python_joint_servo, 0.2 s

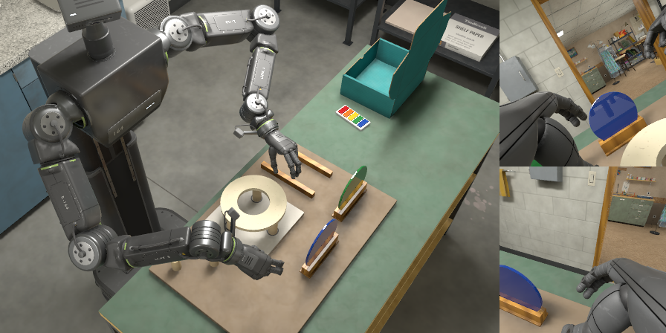R joints 42 23 -36 90 44 -63 48, 621 -56 1044, 1 57 -82, 100 0 1, 41, tips 13 13 104, 20 66 105, 6 67 105, -8 34 56, -18 33 50. L joints 45 71 -76 131 -9 -45 99, 485 194 1029, 44 -28 -85, -88 3 -47, 61, tips 13 -2 105, 20 -76 105, 6 -76 105, -8 -34 55, -18 -33 50. Torso joints 830. Base. Camera 992 -566 2205, -40 48 -78, 78 62 -2
right.servo_j([0.741, 0.399, -0.628, 1.566, 0.764, -1.091, 0.832])
right.gripper.move(0.041)
right.move_thumb(0.013, 0.013, 0.104)
right.move_index(0.020, 0.066, 0.105)
right.move_middle(0.006, 0.067, 0.105)
right.move_ring(-0.008, 0.034, 0.056)
right.move_little(-0.018, 0.033, 0.050)
left.servo_j([0.780, 1.245, -1.320, 2.291, -0.155, -0.789, 1.723])
left.gripper.move(0.061)
left.move_thumb(0.013, -0.002, 0.105)
left.move_index(0.020, -0.076, 0.105)
left.move_middle(0.006, -0.076, 0.105)
left.move_ring(-0.008, -0.034, 0.055)
left.move_little(-0.018, -0.033, 0.050)
torso.move(0.830)
base.move(0.000, 0.000, 0.000)

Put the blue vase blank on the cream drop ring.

right.servo_j([0.772, 0.336, -0.654, 1.500, 0.727, -1.077, 0.841])
right.gripper.move(0.042)
right.move_thumb(0.013, 0.012, 0.104)
right.move_little(-0.017, 0.033, 0.050)
left.servo_j([0.756, 1.387, -1.255, 2.320, -0.088, -0.791, 1.880])
left.move_index(0.020, -0.077, 0.105)
left.move_ring(-0.008, -0.034, 0.054)
